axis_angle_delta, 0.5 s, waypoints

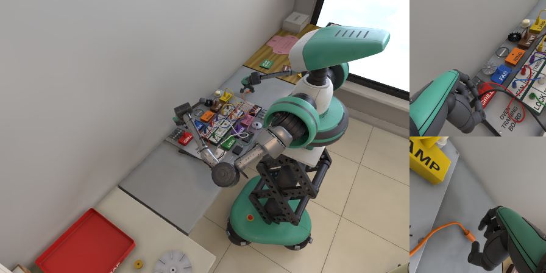R 443 -369 847, -15 -41 -90, 94 -35 1, 14, tips 17 27 107, 17 67 108, 6 43 75, -10 40 67, -22 39 60. L 483 231 982, -23 -14 -96, -89 44 14, 1, tips 18 -35 106, 19 -59 107, 6 -45 63, -10 -43 56, -22 -42 51. Base. Camera -98 951 1942, 37 -55 -75, -83 -56 0

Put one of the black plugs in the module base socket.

right position: 0.0 0.0 0.1; gripper: 1.4; thumb: 0.0 0.0 0.0; index: -0.1 0.0 0.0; middle: 0.0 0.0 0.0; ring: 0.0 0.0 0.0; little: 0.0 0.0 0.0
left position: -4.2 -13.6 1.4; rotation: -0.15 0.12 0.98 34.2; gripper: 0.0; thumb: 0.1 -0.9 -0.3; index: 0.2 1.1 -0.7; middle: 0.0 0.0 0.0; ring: 0.0 0.0 0.0; little: 0.0 0.0 0.0
base: 0.0 0.0 0.0
